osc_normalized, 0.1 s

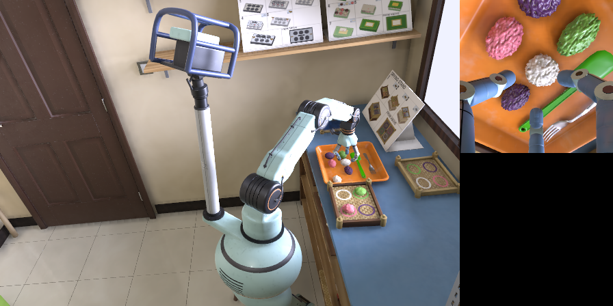R 646 -3 55, 2 1 -100, 78 -63 1, 56, tips 0 -36 146, 31 18 147, -31 18 146. Base. Camera -710 -619 1181, 55 60 -58, 66 -74 -14

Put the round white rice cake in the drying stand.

[0.007, 0.006, -0.002, 0.005, 0.006, -0.005, 0.21, 0.000, 0.000, 0.000, 0.000, 0.000, 0.000, 0.000, 0.000, 0.000, 0.000, 0.000, 0.000]
